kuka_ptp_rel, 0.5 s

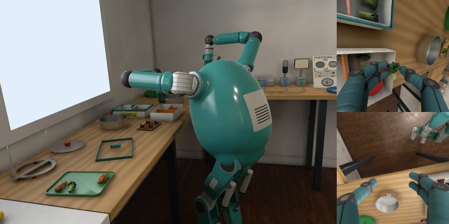R joints 21 127 9 107 -54 83 95, 398 -388 244, 8 3 -100, -34 94 0, 70, tips 0 -44 146, 12 43 147, -12 43 147. L joints 105 42 -76 95 -99 55 21, 548 -77 103, 29 -47 -83, 43 -71 55, 22, tips 0 23 146, 12 -19 146, -12 -15 146. Torso joints 436. Base. Camera -839 1177 507, 71 -66 -26, -69 -72 -7

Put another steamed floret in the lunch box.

R: GRIP(69.8)
L: PTP_REL {A1 -3.54, A2 -1.03, A3 -1.13, A4 -1.81, A5 -1.29, A6 -2.84, A7 -3.54}
L: GRIP(7.5)
